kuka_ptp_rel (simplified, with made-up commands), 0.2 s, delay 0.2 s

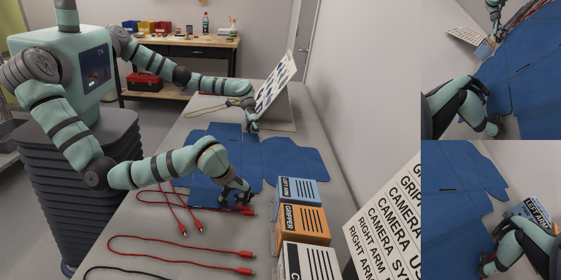R joints 38 21 1 79 56 -96 18, 586 -272 4, -11 -4 -99, 95 30 -11, 26, tips 13 13 91, 13 66 91, 5 36 62. L joints 56 24 -21 43 102 -73 -46, 639 140 6, 10 -20 -97, -41 88 -22, 26, tips 13 -13 90, 13 -65 91, 5 -36 62. Torso joints 271. Base. Camera 584 -822 532, -11 86 -50, 99 13 1

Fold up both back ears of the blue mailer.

R: PTP_REL {A1 1.21, A2 0.59, A3 0.33, A4 -3.20, A5 7.20, A6 3.78, A7 -12.64}
R: GRIP(26.2)
R: SET_thumb({thumb_x 1.5, thumb_y 2.2, thumb_z 0.9})
L: PTP_REL {A1 -1.39, A2 1.37, A3 0.74, A4 2.02, A5 3.35, A6 -4.89, A7 -0.92}
L: GRIP(25.9)
L: SET_thumb({thumb_x -1.4, thumb_y -3.5, thumb_z 0.2})
